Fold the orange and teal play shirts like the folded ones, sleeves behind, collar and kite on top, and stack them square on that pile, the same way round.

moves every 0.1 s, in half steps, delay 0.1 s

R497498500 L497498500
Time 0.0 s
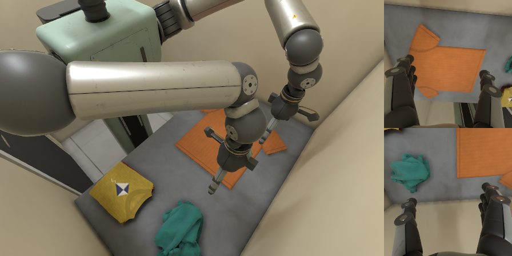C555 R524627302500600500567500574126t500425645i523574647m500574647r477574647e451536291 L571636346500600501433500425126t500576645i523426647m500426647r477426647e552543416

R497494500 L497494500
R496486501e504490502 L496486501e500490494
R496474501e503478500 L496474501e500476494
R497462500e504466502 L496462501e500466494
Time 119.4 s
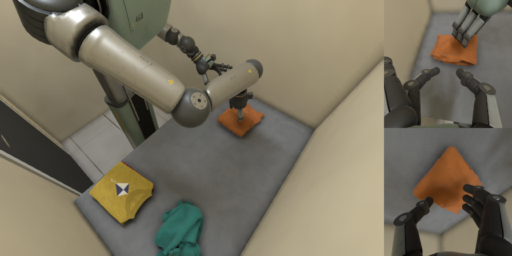C555 R553669392516598512493489599059t500461645i523538647m500538647r477537647e497585326 L531657429565564459438513422032t500526645i523398629m500476646r477397629e418589494

R491506491502520504500
R489508490503524505500
R487510491503528507500
R488512488503532507500
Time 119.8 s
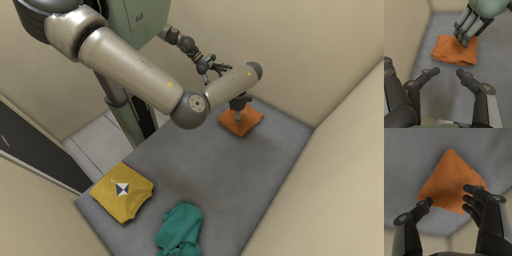C555 R552671390515598512508487599059t500461645i523538647m500538647r477537647e496586326 L531657429565564459438513422032t500526645i523398629m500476646r477397629e418589494

R488512488503534505500
R486510489503534505500
R485512487503534507500
R487512486503534507500
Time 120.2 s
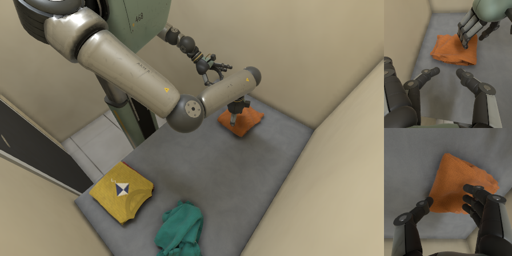C555 R549674388513599510533486593059t500461645i523538647m500538647r477537647e493590325 L531657429565564459438513422032t500526645i523398629m500476646r477397629e418589494

R487512486502534508500
R488512488502532508500
R489510490503530505500
R489508490502526504500
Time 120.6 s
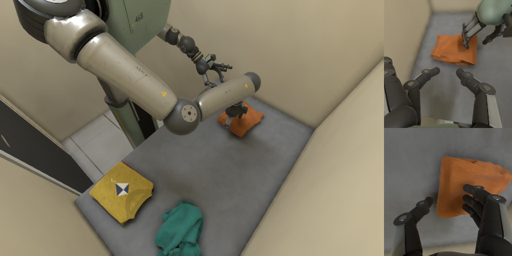C555 R547677385509599510556487582059t500461645i523538647m500538647r477537647e491593326 L531657429565564459438513422032t500526645i523398629m500476646r477397629e418589494

R489506492502522504500
hold
R497500499501504502500
hold
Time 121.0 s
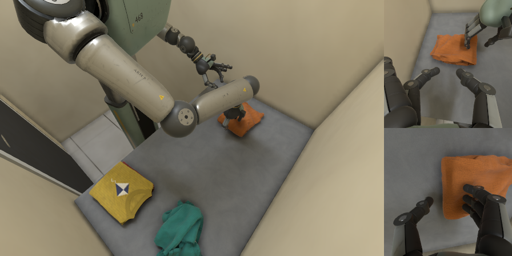C555 R546678384508599510567487574059t500461645i523538647m500538647r477537647e489595325 L531657429565564459438513422032t500526645i523398629m500476646r477397629e418589494

hold
R497500499
R497504499499498498500
R498508501
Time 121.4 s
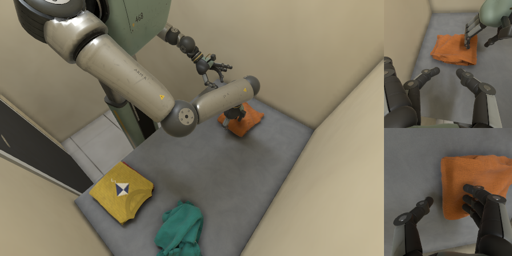C555 R546678384508599510567488573059t500461645i523538647m500538647r477537647e489595325 L531657429565564459438513422032t500526645i523398629m500476646r477397629e419589494

R498508501
R499510503500498500500
R498510501
R498510501
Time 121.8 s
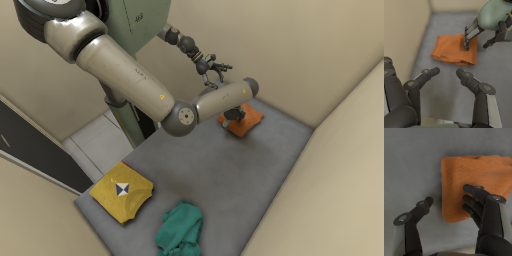C555 R546681384508599509566488574059t500461645i523538647m500538647r477537647e489595326 L531657429565564459438513422032t500526645i523398629m500476646r477397629e419589494

R498510501
R499510503499498498500
R498510501
R498510501500498500500
